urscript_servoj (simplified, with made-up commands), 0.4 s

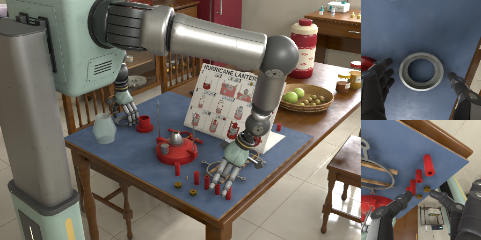R joints 75 58 -123 93 -42 19 -86, 364 -289 90, -25 43 -87, -87 -49 0, 33, tips 0 -26 145, 23 101 131, 0 25 146, -23 103 129. L joints 73 40 -123 65 -44 5 31, 535 386 37, 0 0 -100, 0 100 0, 111, tips 0 65 145, 23 -64 147, 0 -64 146, -23 -64 147. Torso joints 889. Base. Camera -565 -949 863, 67 60 -44, 66 -76 -3
right: servoj([1.3067, 1.0129, -2.1541, 1.6316, -0.7311, 0.3387, -1.4968])
right: rq_move(188)
right: set_thumb([0.000, -0.026, 0.145])
right: set_index([0.023, 0.101, 0.131])
right: set_middle([0.000, 0.025, 0.146])
right: set_ring([-0.023, 0.103, 0.129])
left: servoj([1.2776, 0.7039, -2.1528, 1.1391, -0.7706, 0.0842, 0.5402])
left: rq_move(30)
left: set_thumb([0.000, 0.065, 0.145])
left: set_index([0.023, -0.064, 0.147])
left: set_middle([0.000, -0.064, 0.146])
left: set_ring([-0.023, -0.064, 0.147])
set_torso([0.889])
set_base([0.000, 0.000, 0.0000])

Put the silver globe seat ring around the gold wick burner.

right: set_thumb([0.000, -0.027, 0.144])
right: set_index([0.023, 0.104, 0.128])
right: set_middle([0.000, 0.025, 0.147])
left: servoj([1.2629, 0.6958, -2.1514, 1.1224, -0.7595, 0.0843, 0.5367])
left: rq_move(45)
left: set_thumb([0.000, 0.060, 0.145])
left: set_index([0.023, -0.062, 0.146])
left: set_middle([0.000, -0.059, 0.146])
left: set_ring([-0.023, -0.061, 0.146])
set_base([0.000, 0.000, 0.0003])
